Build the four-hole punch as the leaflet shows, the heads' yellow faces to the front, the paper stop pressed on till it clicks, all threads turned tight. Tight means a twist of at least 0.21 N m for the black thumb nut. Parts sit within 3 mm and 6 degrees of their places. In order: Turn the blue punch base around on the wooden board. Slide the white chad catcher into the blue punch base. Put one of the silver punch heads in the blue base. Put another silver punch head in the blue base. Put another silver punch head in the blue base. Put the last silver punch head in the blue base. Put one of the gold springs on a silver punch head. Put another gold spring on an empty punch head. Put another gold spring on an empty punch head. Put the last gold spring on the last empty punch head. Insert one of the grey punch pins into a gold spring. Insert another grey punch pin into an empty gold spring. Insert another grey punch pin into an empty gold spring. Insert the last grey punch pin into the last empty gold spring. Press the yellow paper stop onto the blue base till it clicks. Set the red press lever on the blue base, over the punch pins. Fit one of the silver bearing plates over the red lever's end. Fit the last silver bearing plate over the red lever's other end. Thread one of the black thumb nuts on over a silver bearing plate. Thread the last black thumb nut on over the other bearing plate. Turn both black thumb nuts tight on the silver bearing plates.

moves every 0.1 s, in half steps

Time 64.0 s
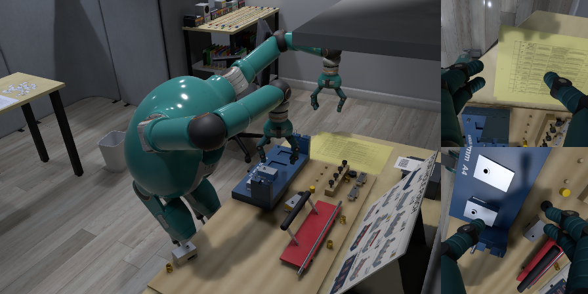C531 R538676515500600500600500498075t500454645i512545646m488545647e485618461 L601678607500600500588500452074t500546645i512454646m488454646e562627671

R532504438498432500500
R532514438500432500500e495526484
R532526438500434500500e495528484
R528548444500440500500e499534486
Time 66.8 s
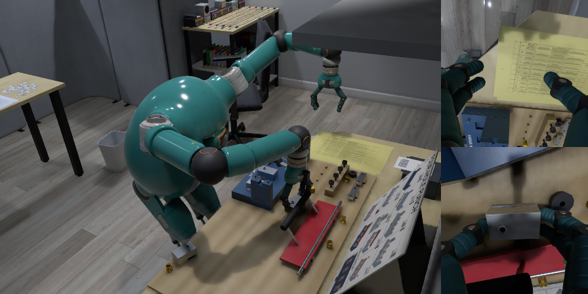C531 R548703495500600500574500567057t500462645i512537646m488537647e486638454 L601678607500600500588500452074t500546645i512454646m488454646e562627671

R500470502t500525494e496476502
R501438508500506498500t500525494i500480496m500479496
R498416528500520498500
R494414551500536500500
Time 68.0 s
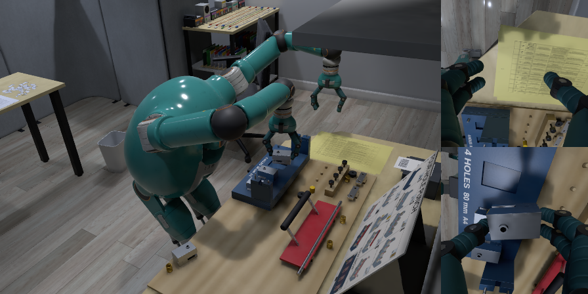C531 R542683537500600499595500467056t500463645i512536646m488536647e501618476 L601678607500600500588500452074t500546645i512454646m488454646e562627671

R491544565502550500500e532500548
R495550536500528500500
R499532514500512500500
hold
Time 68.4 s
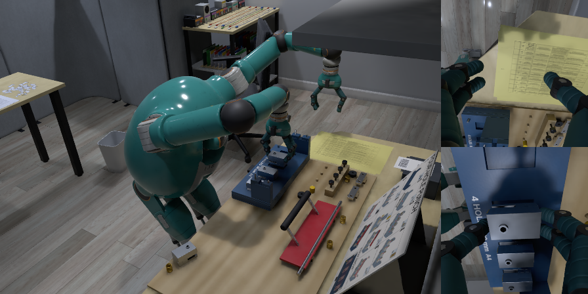C531 R541693547500600499583500445056t500463645i512536646m488536647e506619483 L601678607500600500588500452074t500546645i512454646m488454646e562627671

hold
hold
R498500500
R496504500
R496508500
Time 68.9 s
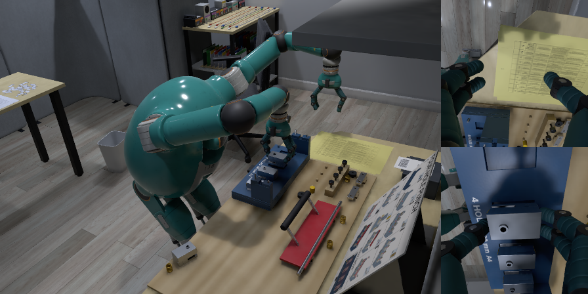C531 R541693547500600500583500445056t500463645i512536646m488536647e506620483 L601678607500600500588500452074t500546645i512454646m488454646e562627671

R498508500
R500508500
R502510500500502498500
R500510500
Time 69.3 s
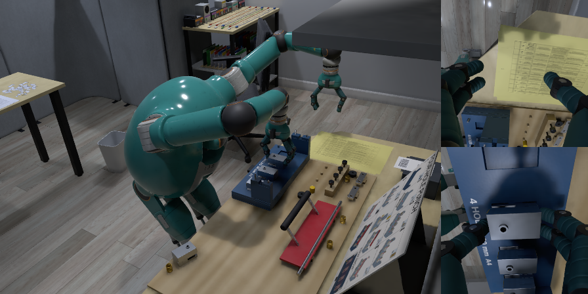C531 R541696547500600500583500444056t500463645i512536646m488536647e506621483 L601678608500600500588500452074t500546645i512454646m488454646e562627671

R500510500500500500500
R500506500
R500502500
hold
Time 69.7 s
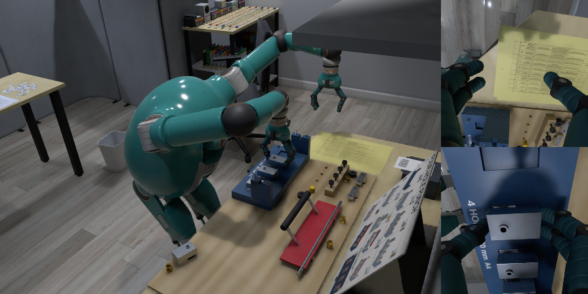C531 R541697547500600500583500444056t500463645i512536646m488536647e507622483 L601678607500600500588500452074t500546645i512454646m488454646e562627671

hold
R500504500t500513498i500490499m500489499
R500506500t500499500i500499500m500499500
Rt500498500i500502500m500501500
Rt500497500i500503500m500503500
Rt500497500i500504500m500504500
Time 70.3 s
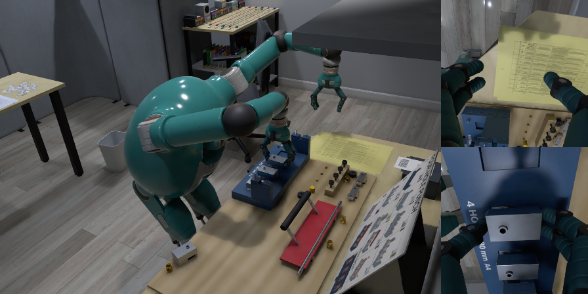C531 R541698547500600500583500444062t500460645i512539646m488539647e507622483 L601678608500600500588500452074t500546645i512454646m488454646e562627671

R500496500t500493500i500508500m500508500
R498470498t500493500i500506500
R498440496t500495500m500505500
R487420485500494500500
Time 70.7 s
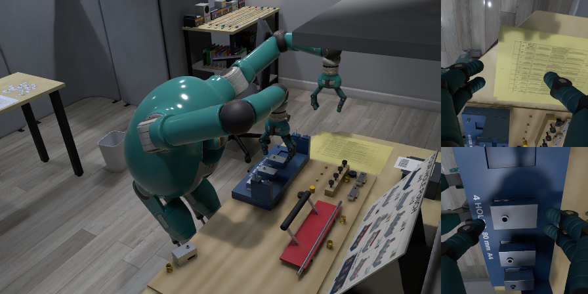C531 R540689546500600500583499445074t500454645i512545647m488545647e505619482 L601678608500600500588500452074t500546645i512454646m488454646e562627671

R476414468500488500500e458456471
R460424449500482500500e444462452
R447440434500476502500e435478437
R438458422500472502500e427490429
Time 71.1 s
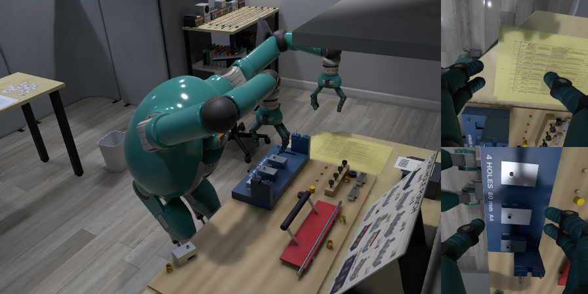C531 R531674535501600500591499458075t500454645i512545646m488546647e494612472 L601678608500600500588500452074t500546645i512454646m488454646e562627671

R436472418500472502500
R434482417500472502500
R434488417498470500500
R434492417498470500500
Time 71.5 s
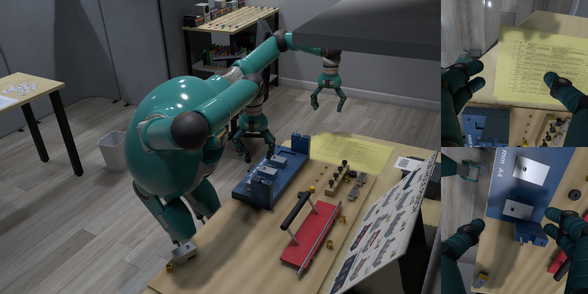C531 R516671517501600500598499479075t500454645i512545646m488546647e476613457 L601678607500600500588500452074t500546645i512454646m488454646e562627671

R434496417500470502500
R434500417500470502500e391518456
R434500415498470502500
R432500415498470502500
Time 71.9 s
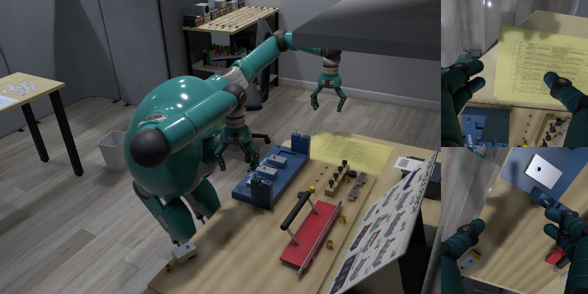C531 R502670499501600500600499501075t500454645i512545646m488546647e452618447 L601678608500600500588500452074t500546645i512454646m488454646e562627671

R432500415500470502500
R434500417500470502500
R434502417498470500500
R432504415498470500500
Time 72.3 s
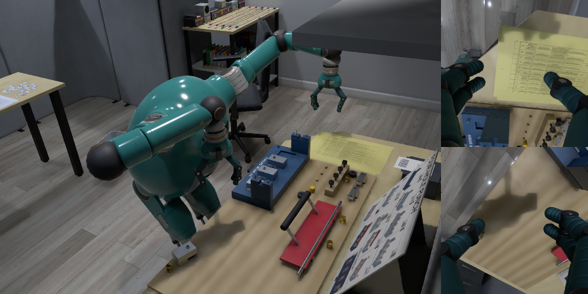C531 R488671481501600500597499523075t500454645i512545646m488546647e425624446 L601678607500600500588500452074t500546645i512454646m488454646e562627671

R432506415498470502500
R432512417498470502500
R434520419500470502500
R436530420500470500500e419518542
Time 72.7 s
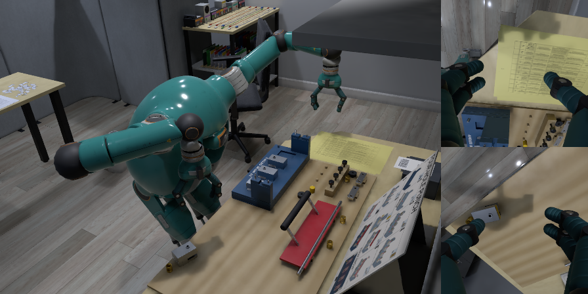C531 R473674463500600501590500543075t500454645i512545646m488546647e402627454 L601678608500600500588500452074t500546645i512454646m488454646e562627671

R438540422498470500500
R447556434498474500500
R456570445498480502500
R471570466498488502500
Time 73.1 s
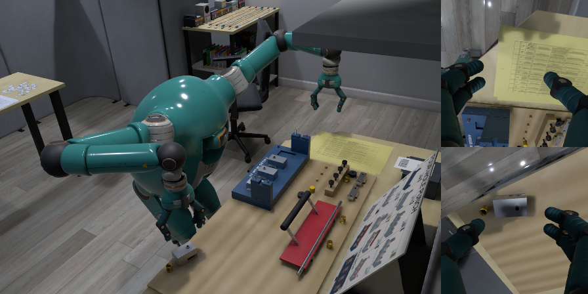C531 R463687450500600500582500558075t500454645i512545646m488546647e390630462 L601678608500600500588500452074t500546645i512454646m488454646e562627671

R487558483498494500500
R496534494
hold
R500500502500500500500
hold
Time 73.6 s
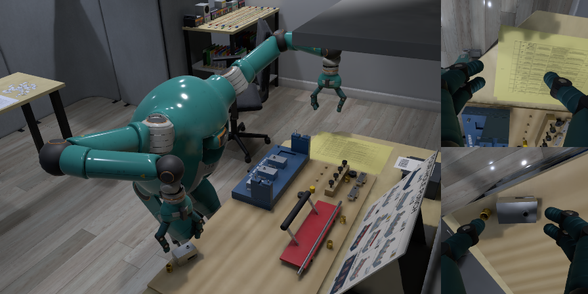C531 R462693449500600500581500559075t500454645i512545646m488546647e388629463 L601678608500600500588500452074t500546645i512454646m488454646e562626671

hold
hold
R504524502t500503500i500498500m500498500
R508548503500502500500t500510500i500493500m500493500
R504554502t500504500i500497500m500498500
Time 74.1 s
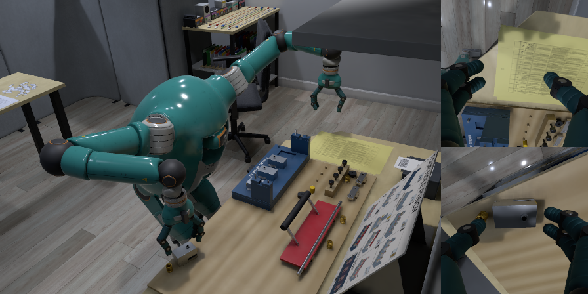C531 R463698449500600500581500558070t500456645i512543646m488544647e390629462 L601678608500600500588500452074t500546645i512454646m488454646e562626671

R502544500t500511499i500491499m500491499
R500524500t500497500i500502500m500501500
R500508502500500500500t500496500i500502500
R500500502t500494500e498508500
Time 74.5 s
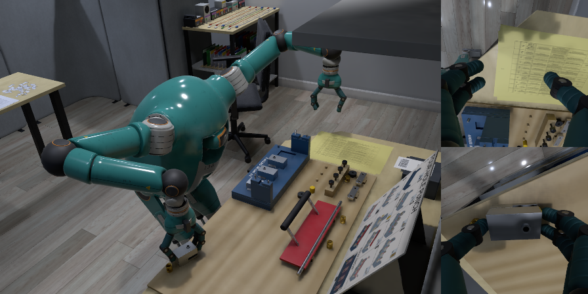C531 R463704449500600500581500558065t500459645i512541646m488541647e391629461 L601678607500600500588500452074t500546645i512454646m488454646e562626671

Rt500497500
hold
Rt500505500i500496500m500496500
Ri500495500m500495500
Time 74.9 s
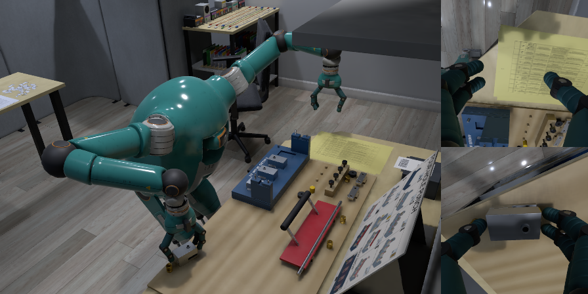C531 R463704449500600500581500558068t500457645i512542646m488542647e391630461 L601678608500600500588500452074t500546645i512454646m488454646e562627671

Rt500505500
Rt500505500i500495500m500495500
Rt500500501i500495500m500495500
Rt500501500i500499500m500499500
Rt500510499i500493499m500493499
Rt500520496i500487498m500487498
R500496500t500526493i500481496m500481496
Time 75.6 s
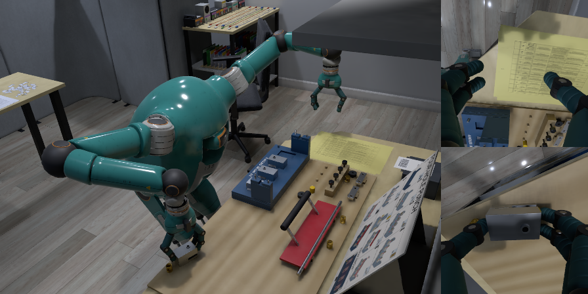C531 R463704449500600500581500558058t500462645i512537646m488537647e391630461 L601678608500600500588500452074t500546645i512454646m488454646e562627671

R502470502
R504442504500498500500t500525493i500479496m500479495
R513418515500492500500
R524408528500486500500
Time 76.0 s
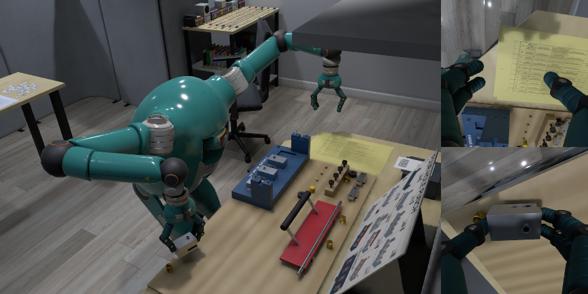C531 R464693451500600500580500560056t500463645i512536646m488536647e390630461 L601678607500600500588500452074t500546645i512454646m488454646e562627671

R535410544500480500500
R544422553500474500500
R551438564502470500500
R555450570502466500500
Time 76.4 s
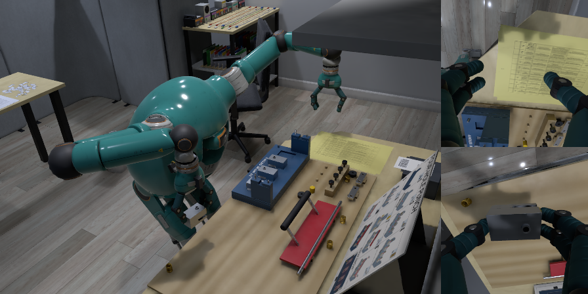C531 R473677462500600500568500574056t500463645i512536646m488536647e399628455 L601678607500600500588500452074t500546645i512454646m488454646e562627671

R560460574500464500500
R562466576500464500500
R562474578502462500500e600476471
R560480578502462500500
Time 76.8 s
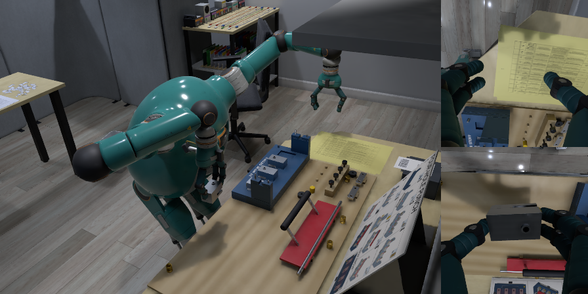C531 R485670478500600500545500589056t500463645i512536646m488536647e419625447 L601678607500600500588500452074t500546645i512454646m488454646e562627671

R562484580500462500500
R562488580502462500500
R562490578502462500500
R560492576502464498500e609480514
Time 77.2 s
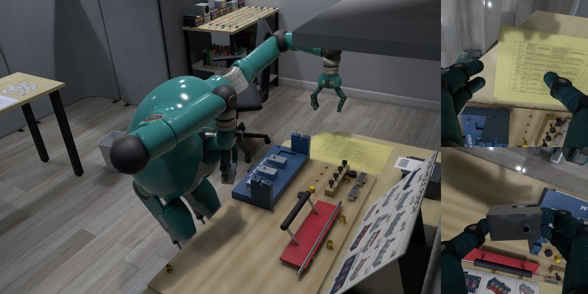C531 R498667494499600500518500598056t500463645i512536646m488536647e443620446 L601678607500600500588500452074t500546645i512454646m488454646e562627671

R560494578500462498500e608478522
R560496578500462498500e606482530
R560498578502462500500e605488536
R560500578502464500500e599490543
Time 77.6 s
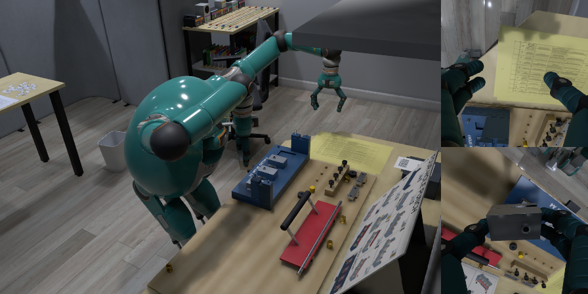C531 R511667511500600500490500599056t500463645i512536646m488536647e467616452 L601678608500600500588500452074t500546645i512454646m488454646e562627671

R562500578500462500500e598494549
R560500578500462500500e592498555
R560500578502462498500e584502558
R558504576502464498500e577504561
